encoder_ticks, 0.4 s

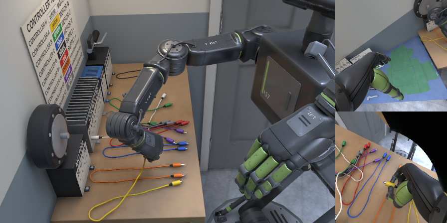R joints 93 -2 -104 53 -71 110 71, 489 -62 942, 22 -46 -86, -95 9 -30, 1, tips 17 35 106, 19 57 108, 7 45 63, -10 43 56, -22 42 51. L joints 23 119 18 119 116 -79 34, 329 335 1232, 0 0 -100, -100 0 0, 96, tips 15 12 123, 21 -106 124, 4 -106 125, -13 -107 122, -28 -104 102. Torso joints 405. Base. Camera 579 612 1634, -19 -76 -63, -96 26 -2
3112,2031,865,2649,1242,3298,2859,1,17,35,106,19,57,108,7,45,63,-10,43,56,-22,42,51,2314,3401,2250,3398,3368,1152,2436,96,15,12,123,21,-106,124,4,-106,125,-13,-107,122,-28,-104,102,405,0,0,2048

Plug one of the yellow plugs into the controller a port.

3166,2168,827,2915,1093,3210,2636,0,20,50,98,22,42,98,7,45,62,-10,44,56,-22,42,51,2314,3401,2249,3398,3367,1152,2436,96,15,12,123,21,-106,124,4,-106,125,-13,-107,122,-28,-104,102,405,0,0,2048
